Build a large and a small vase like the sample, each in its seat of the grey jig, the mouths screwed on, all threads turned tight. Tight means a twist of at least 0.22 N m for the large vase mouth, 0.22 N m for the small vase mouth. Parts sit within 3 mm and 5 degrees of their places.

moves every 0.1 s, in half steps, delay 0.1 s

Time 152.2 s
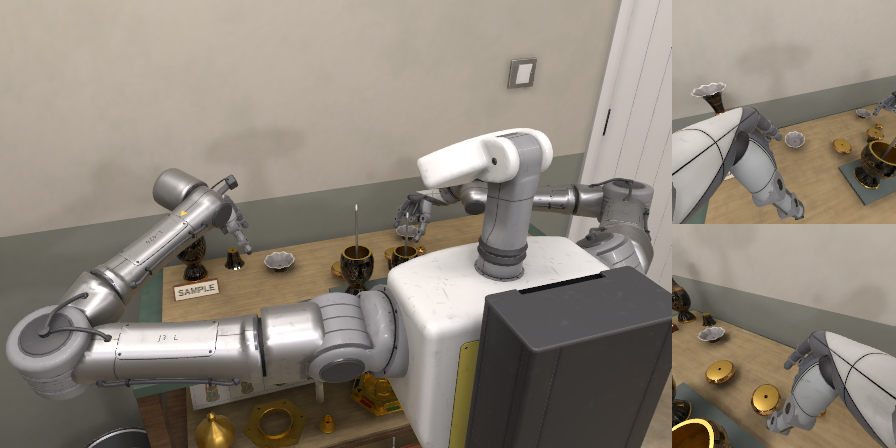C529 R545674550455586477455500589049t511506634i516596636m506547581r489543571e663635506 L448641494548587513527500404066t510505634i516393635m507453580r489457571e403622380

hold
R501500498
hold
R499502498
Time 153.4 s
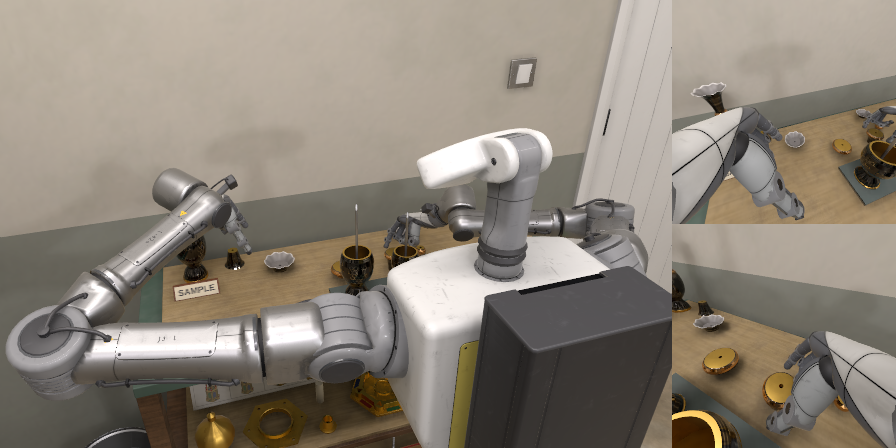C529 R538688547455587478456500590049t511506634i516596636m506547581r490543571e657648506 L448641493548587513527500404066t510505634i516393635m507453580r489457571e403622380

Ri500497500
Rt500503500i500497500
Ri500496500
Rt500502500
Rt500502500i500496500
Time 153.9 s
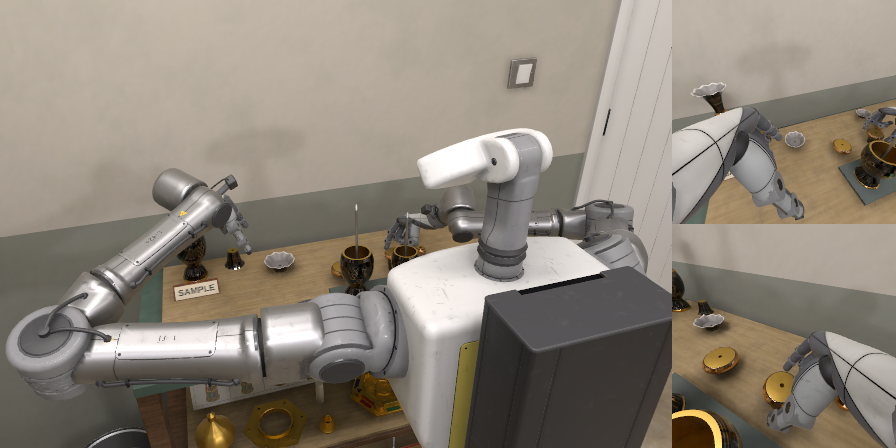C529 R537689547455587478456500590042t512510634i516591636m506547581r490543571e656649506 L448641493548587513527500404066t510505634i516393635m507453580r489457571e403622380

Ri500496500
Rt500502500i500496500
Ri500495500
Ri500495500
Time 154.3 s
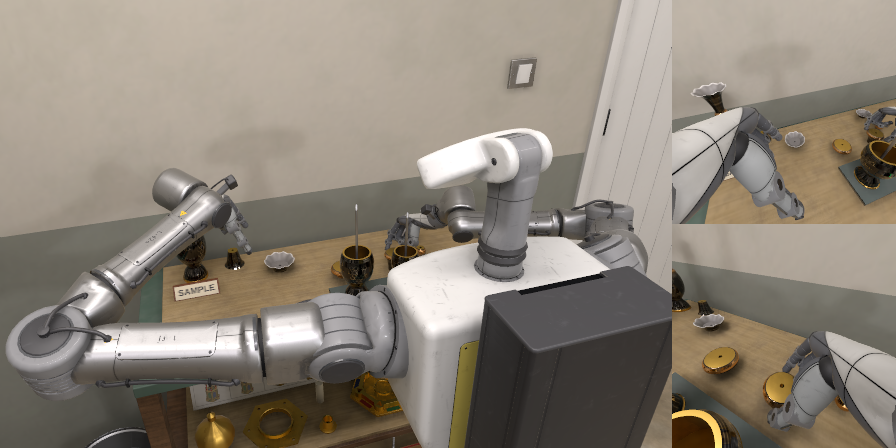C529 R538689547455587478456500590038t512512634i516586636m506547581r490543571e656649506 L448641493548587513527500404066t510505634i516393635m507453580r489457571e403622380

Rt500502500i500494500
Ri500496499m500500499
Rt500511499i501488498m500500497r500501498
Rt501520497i502481496m500500496r500500497
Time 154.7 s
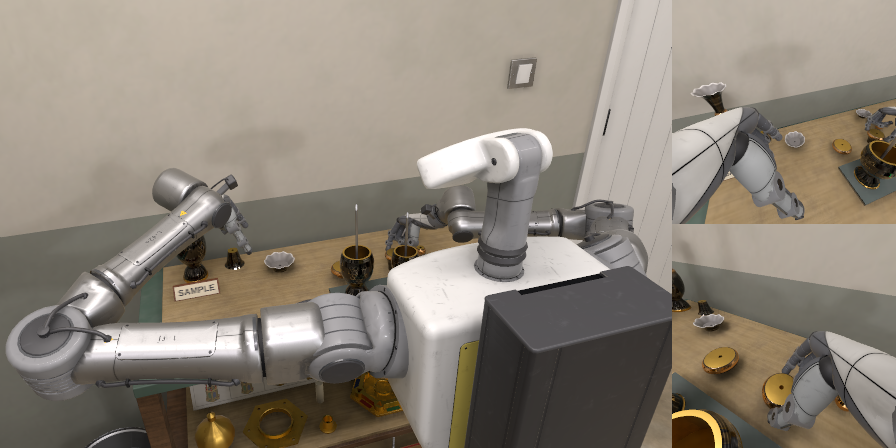C529 R538689547455587478456500590036t512512634i516582636m506547580r490543571e656649506 L448641493548587513527500404066t510505634i516393635m507453580r489457571e403622380

Rt501522497i502480496r500500497
Rt501523496i502478495m500500497r500500497
R501496498t501522497i502477495m500500497r500500497
R501480498t501522497m500500497r500500497
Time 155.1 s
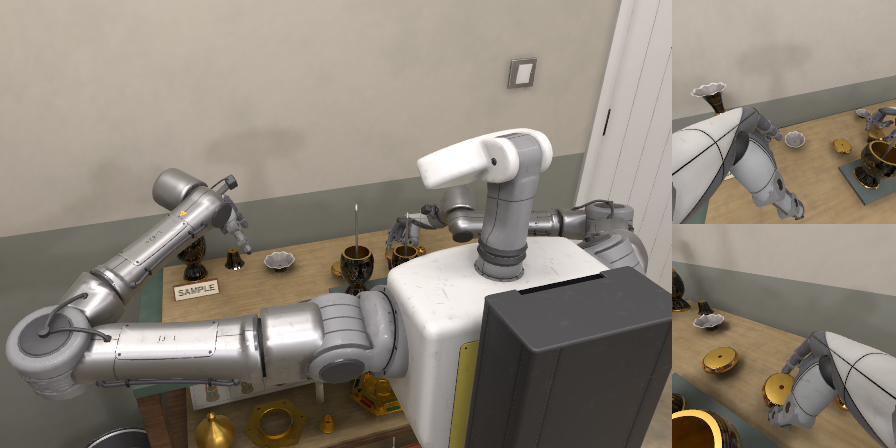C529 R538689547455587478456500590034t513514634i516581635m506547576r490544568e656649506 L448641493548586513527500404066t510505634i516393635m507453580r489457571e403622380

R502460499t501522496m500500497r500500497
R503436503500496500500t501523496m500500497r500501497
R504414505500492500500t501523496m500500497r500501497e502432514
R507398504500490500500t501523496m500500497
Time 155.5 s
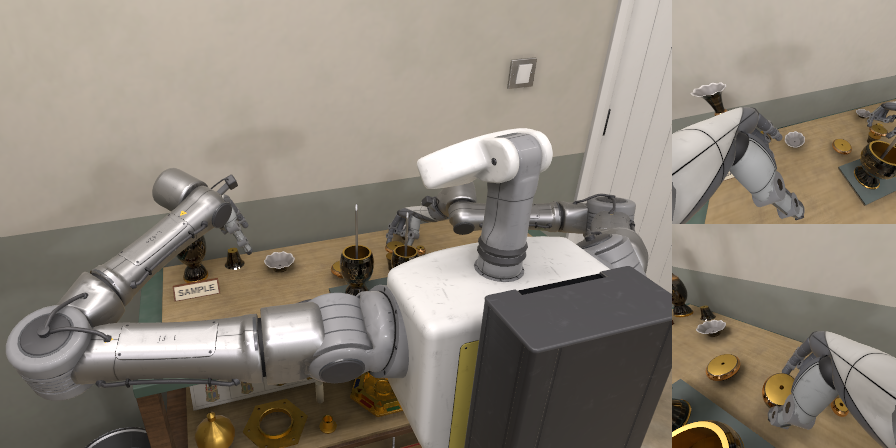C529 R538681548455587478456500590034t513514634i516581635m507547572r490544564e657644508 L448641494548587513527500404066t510505634i516393635m507453580r489457571e403622380

R513394501500488500500t501523496m500500497r499501498
R516392489500488500500t501522496m500501498
R516394477500488500500t501522496r500501499
R514400461500490500500t501523496m500501499r500501499
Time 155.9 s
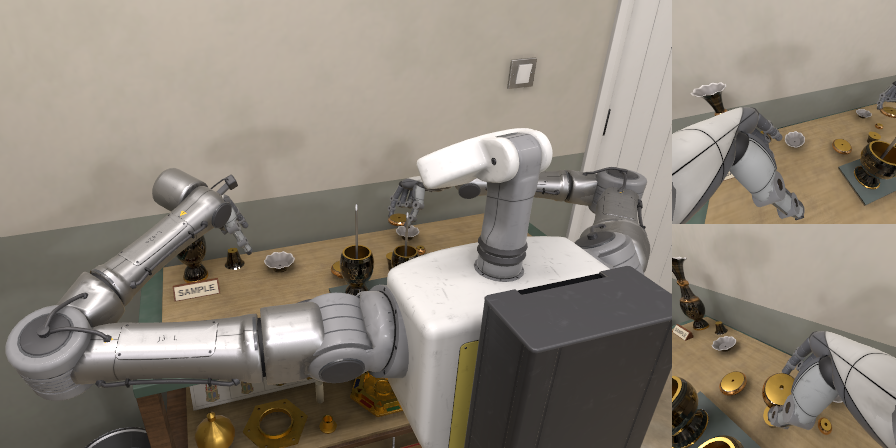C529 R540659548457587474448500586034t513514634i516581635m507548569r489545561e659627509 L448641494548586513527500404066t510505634i516393635m507453580r489457571e403622380

R512408445t501523497
R509422429500496500500t501523497e515450488
R504434418t500523497i503478495e511456489
R500460417498496499500t500523496e508470492
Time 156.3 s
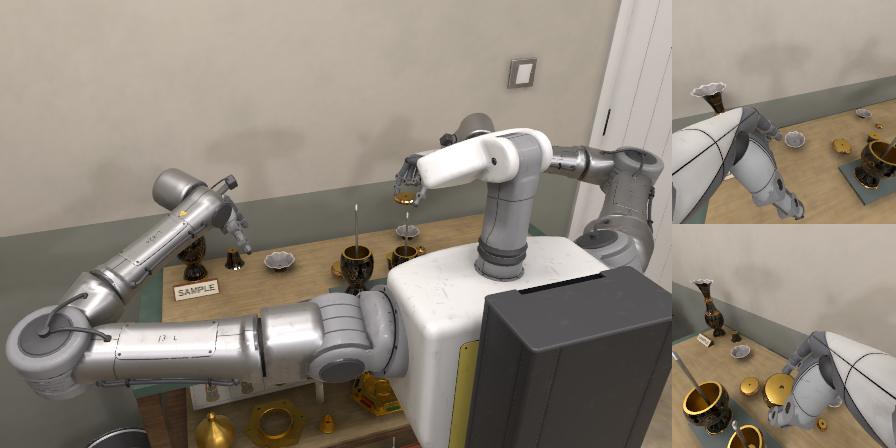C529 R542639536458587473444499583035t513514634i516581635m507549568r489546560e663615506 L448641493548586513527499404066t510505634i516393635m507453580r489457571e403622380

R496486424498496501500t500523496 L501498498
R496510449498496501500t501523496
R499524473498496501500t500523496
R501522487t500523496
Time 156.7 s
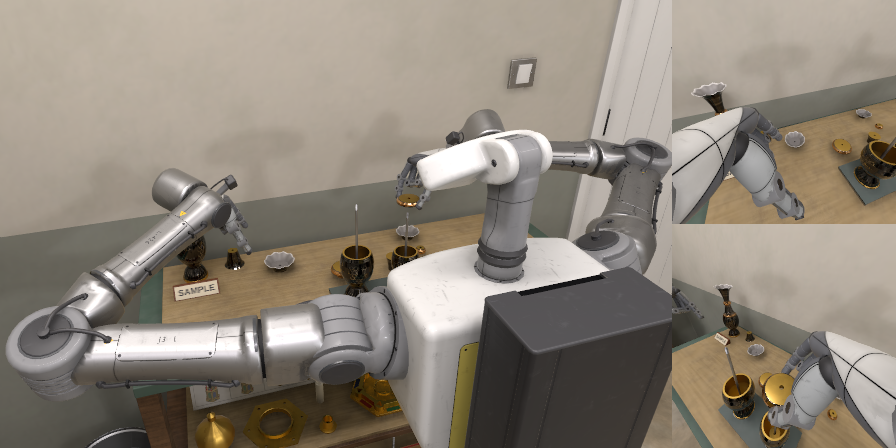C529 R541635521459587472443499582034t513514634i516581635m507549568r489546560e664612505 L448641493548586513527500404066t510505634i516393635m507453580r489457571e403622380

R501508496500498500500t500522496
Rt500522496
Rt500523497
Rt500523497
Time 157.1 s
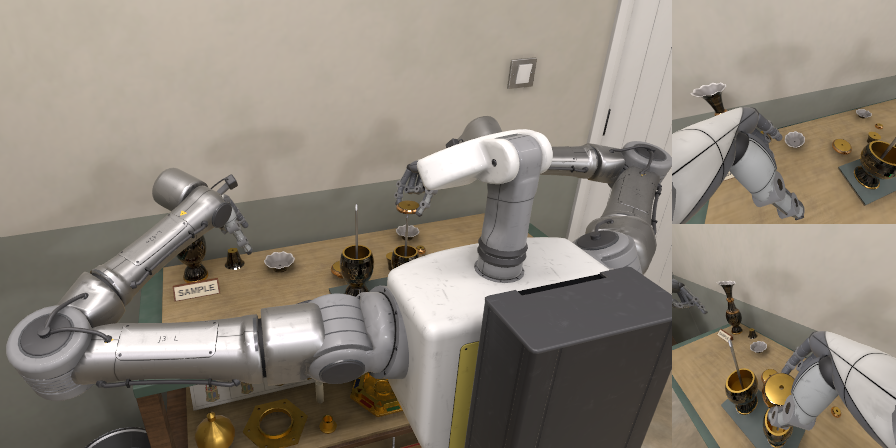C529 R541638520460587471441500581035t513514634i516581635m507549568r489546560e664613505 L448641493548586513527500404066t510505634i516393635m507453580r489457571e403622380

R500506500t500523497
R496514501t500523496
R498516501t500523496
R500516500t500523496
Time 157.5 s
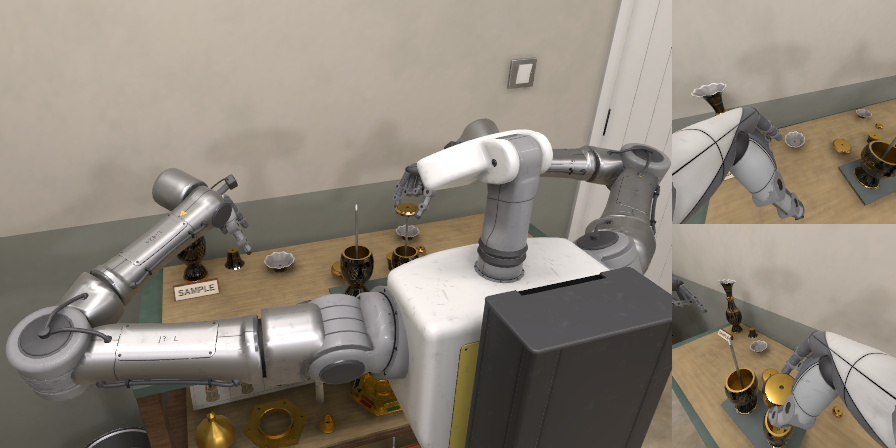C529 R540640520460587471441500581035t513514634i516581635m507549568r489546560e664614505 L448641493548587513527500404066t510505634i516393635m507453580r489457571e403622380

R501510498t500523496
Rt500523496
Rt500523496
Rt500522496
R501500498t500522496
R501520498t500523496
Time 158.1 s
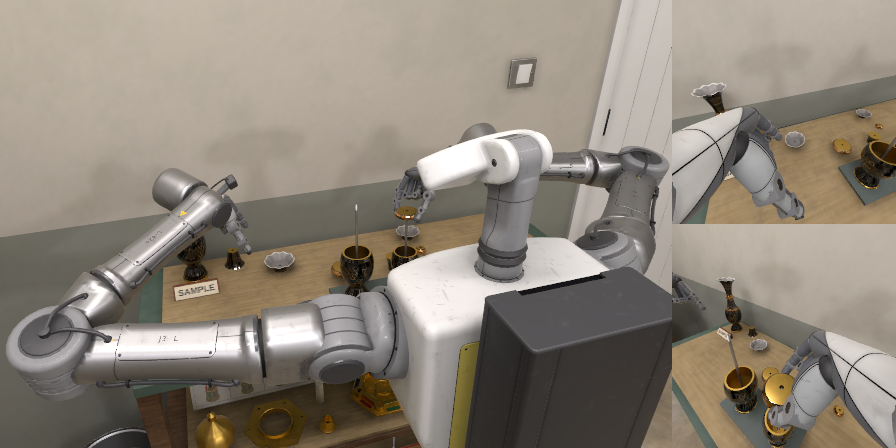C529 R540642520460587471441500581034t513514634i516581635m507549568r489546560e664616506 L448641493548587513527500404066t510505634i516393635m507453580r489457571e403622380

R502546499t500523497
R504570499t500523497
R503582497t500523497
R501580498t500523496
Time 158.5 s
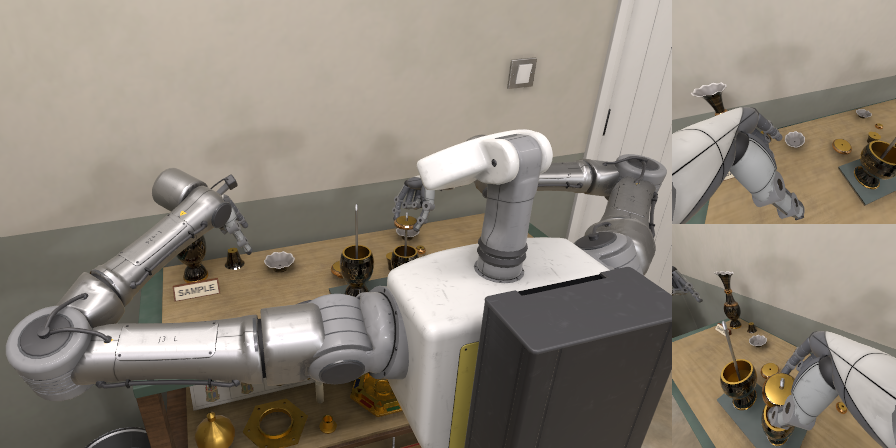C529 R540654520460587471441500581035t513514634i516581635m507549568r489546560e664626505 L448641493548586513527500404066t510505634i516393635m507453580r489457571e403622380

R501566498t500523496
R501546496t500523496
R501528498t500518498i502482497
R501516498t500507499i501493499
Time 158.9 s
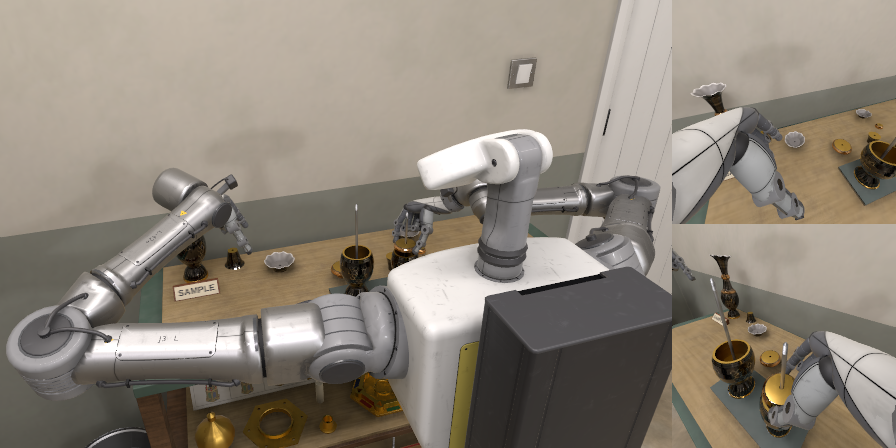C529 R540666520460587471441500581034t513514634i516581635m507549568r489546560e665633505 L448641493548587513527500404066t510505634i516393635m507453580r489457571e403622380

R501506498t500499500i500501500
hold
Rt500499500
Ri500501500
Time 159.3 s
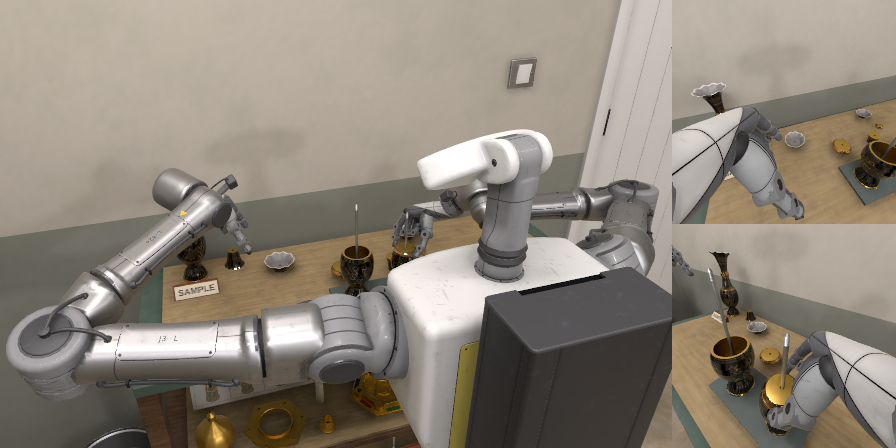C529 R540668520460587471441500581037t512512634i516583635m507549568r489546560e665635504 L448641493548587513527500404066t510505634i516393635m507453580r489457571e403622380

Rt500498500i500502500
Rt499494500i500508500m500499503r500499503
Rt499492500i500511500m500498507r500499506
Rt499494500i500510500m500498508r500499506
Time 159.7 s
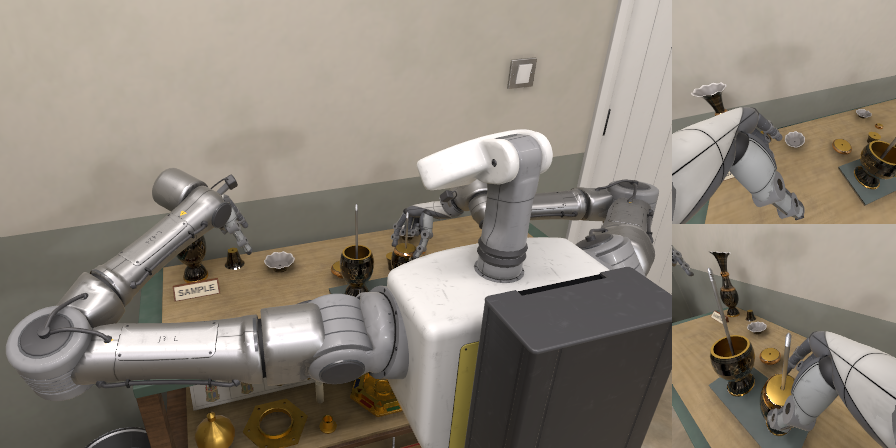C529 R540668520460587471441500581041t512510634i516586636m507548568r489546561e665635504 L448641493548587513527500404066t510505634i516393635m507453580r489457571e403622380

Rt500498500i500505500m500499508r500499506
R502496499i500502500m500501505r500499505
R509482504t500497500i500505500m500501504r500499504
R517464510t499496500i500506500e515462494
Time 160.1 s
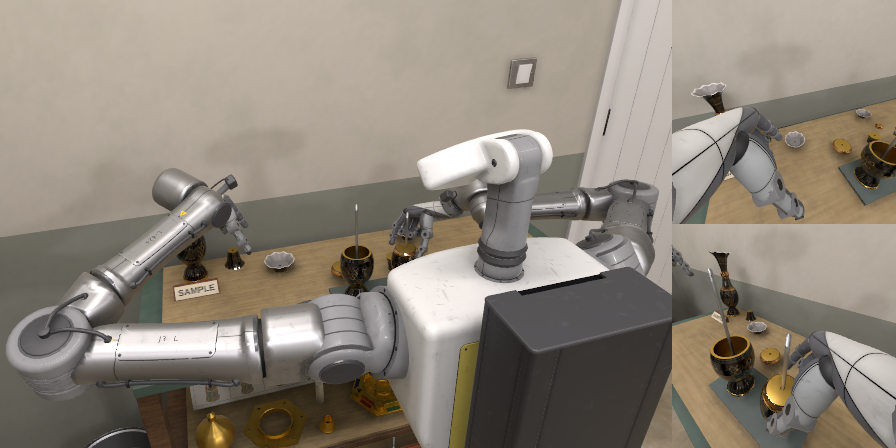C529 R540668520460587471441500581050t511505634i516595636m507546578r489544569e665635505 L448641493548587513527500404066t510505634i516393635m507453580r489457571e403622380

R527446515
R531434523
R519440540500492500500
R499454558500480500500
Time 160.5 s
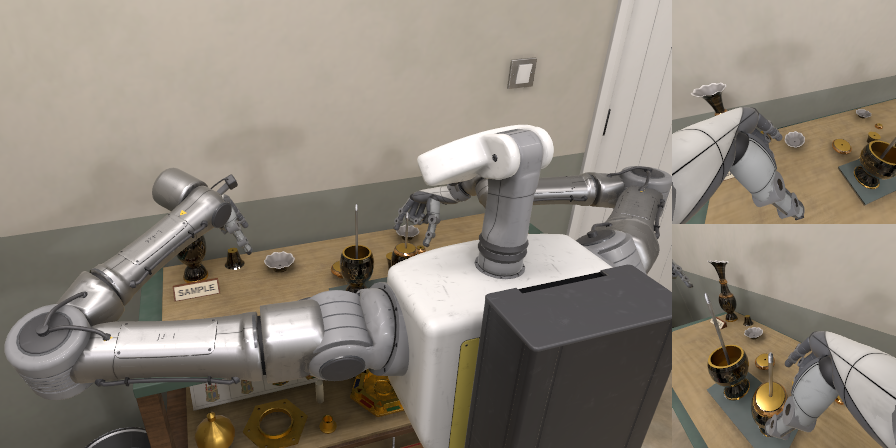C529 R546656525460587471441500581057t510501634i516601636m506547580r489544571e669622502 L448641493548586513527500404066t510505634i516393635m507453580r489457571e403621380

R470484564500474500500
R443516565500472500500
R429536559500470500500
R425544550502470499500
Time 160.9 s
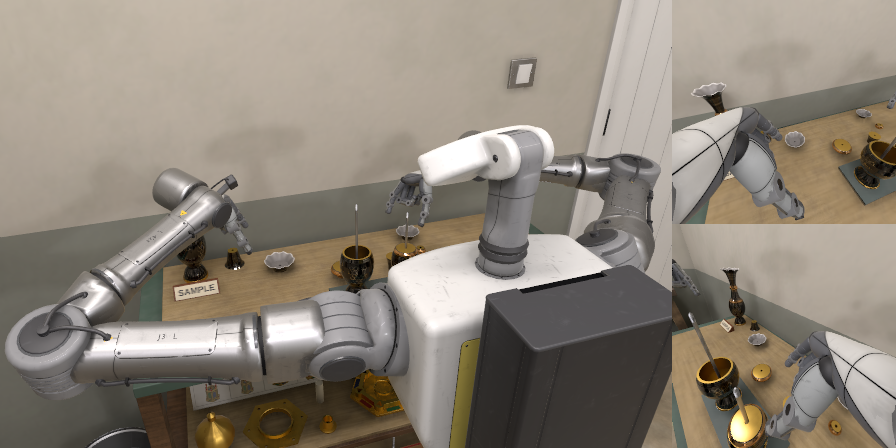C529 R539654537465586463428500569057t510501634i516601636m506547580r489544571e659621509 L448641493548587513527500404066t510505634i516393635m507453580r489457571e403621380

R421548538502470499500
R417550531502470499500
R415552521502470501500
R414552513502472501500
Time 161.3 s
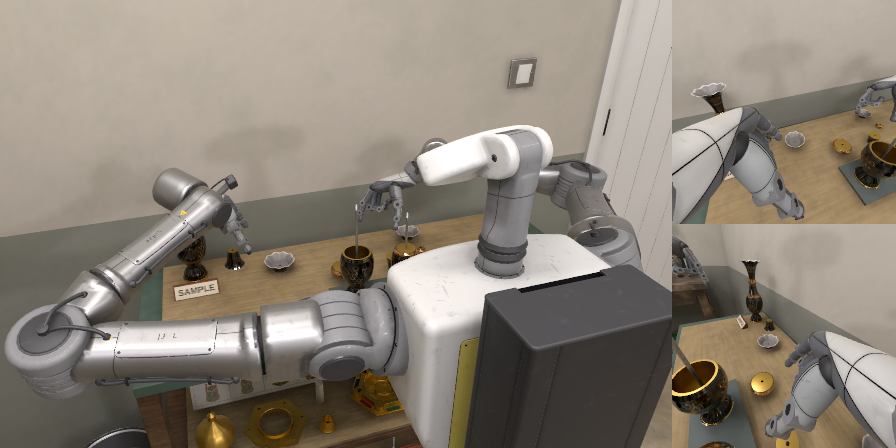C529 R522664546475586456413501550057t510501634i516601636m506547580r489544571e637629518 L448641493548587513527500404066t510505634i516393635m507453580r489457571e403621380

R424552504502474499500
R438554494502476499500
R460550484502480499500
R480542481502486499500
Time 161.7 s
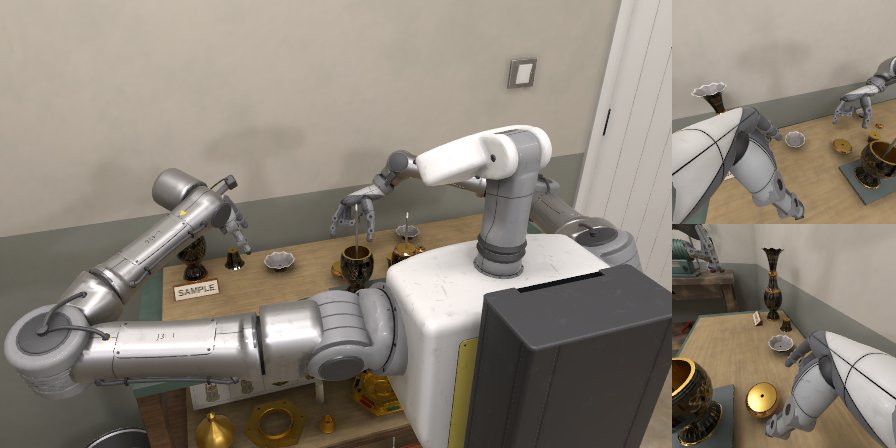C529 R506676548484586451405500531057t510501634i516601636m506547580r489544571e613637520 L447641493548587513527499404066t510505634i516393635m507453580r489457571e403621379

R494522487502494501500
hold
R504500499
hold
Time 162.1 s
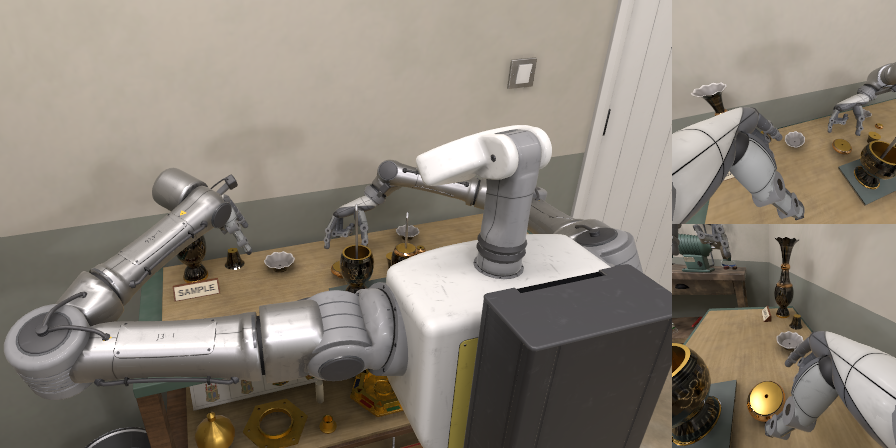C529 R503682545488586451403500524057t510501634i516601636m506547580r489544571e609640520 L448641493548587513527500404066t510505634i516393635m507453580r489457571e403621379

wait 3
R504498499
hold
hold
R501514487
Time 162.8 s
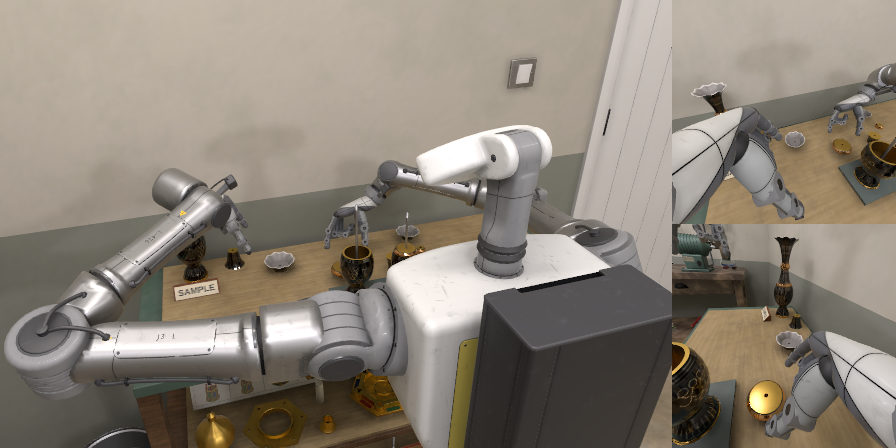C529 R503682546487587451403500525057t510501634i516601636m506547580r489544571e609640520 L448641493548586513527500404066t510505634i516393635m507453580r489457571e403621379

R498532478e500512500
R497542474e499520498
R496540476
R496532478
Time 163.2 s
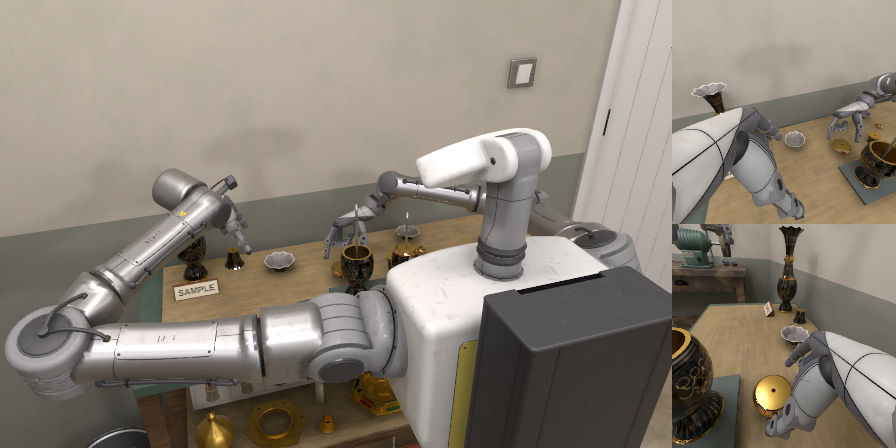C529 R502689541488587451403500525057t510501634i516601636m506547580r489544571e611643519 L448641493548586513527500404066t510505634i516393635m507453580r489457571e403621380

R500522484t500502500i500499500
R502510491t501505500i500496500
R501504496
R501500498t501505500i500496500
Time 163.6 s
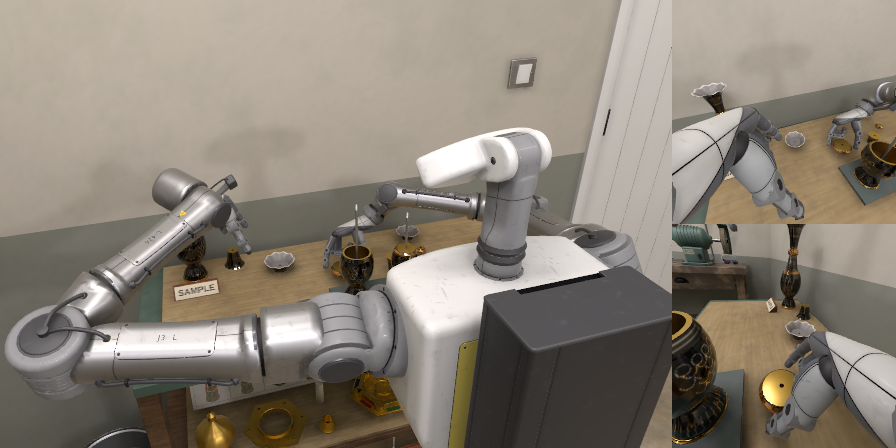C529 R501693539487587452403500525053t511504634i516599636m506547580r489544571e611646518 L448641493548586513527500404066t510505634i516393635m507453580r489457571e403621380

Rt501505500i500496500
Rt501505500i500496500
Rt501505500i500496500
Rt501504500i500496500
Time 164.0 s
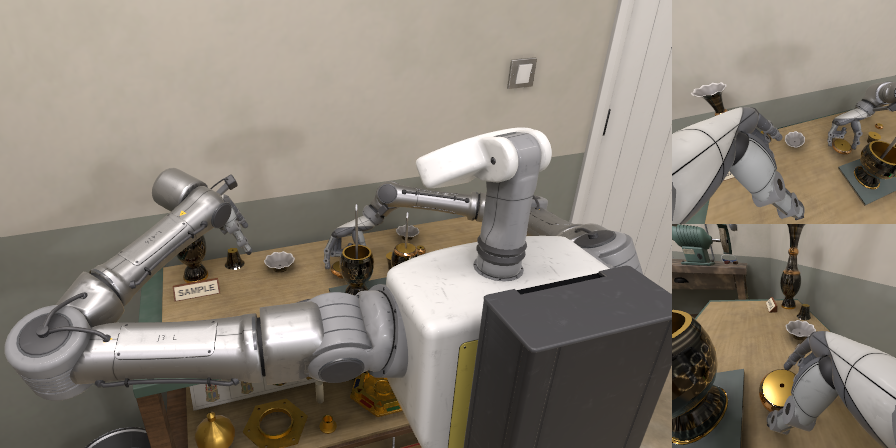C529 R501694539487587451403500525044t512510634i516593636m506547580r489544571e611647518 L448641493548586513527500404066t510505634i516393635m507453580r489457571e403621380

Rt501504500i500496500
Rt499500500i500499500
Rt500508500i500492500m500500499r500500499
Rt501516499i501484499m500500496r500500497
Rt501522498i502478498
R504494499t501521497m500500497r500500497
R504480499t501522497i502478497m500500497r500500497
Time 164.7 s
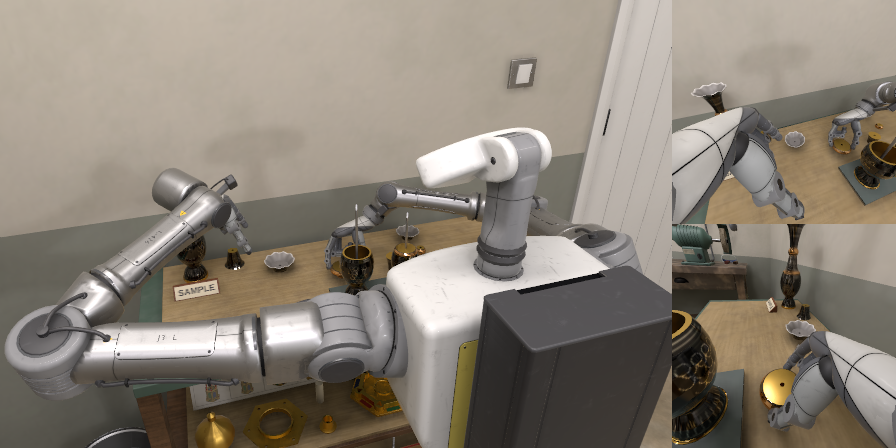C529 R501694539487587451403500525040t512513634i516590636m507547577r489544568e611647518 L448641493548586513527500404066t510505634i516393635m507453580r489457571e403621380

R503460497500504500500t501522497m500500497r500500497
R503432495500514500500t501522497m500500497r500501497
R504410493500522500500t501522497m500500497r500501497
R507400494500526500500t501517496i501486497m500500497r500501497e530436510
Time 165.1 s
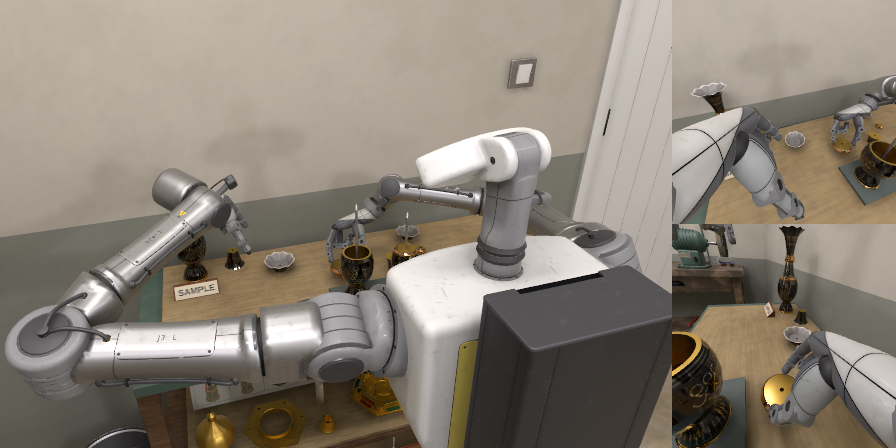C529 R501685539485587452404500529018t515526633i518575634m507547573r489544565e614642519 L448641494548586513527499404066t510505634i516393635m507453580r489457571e403621380

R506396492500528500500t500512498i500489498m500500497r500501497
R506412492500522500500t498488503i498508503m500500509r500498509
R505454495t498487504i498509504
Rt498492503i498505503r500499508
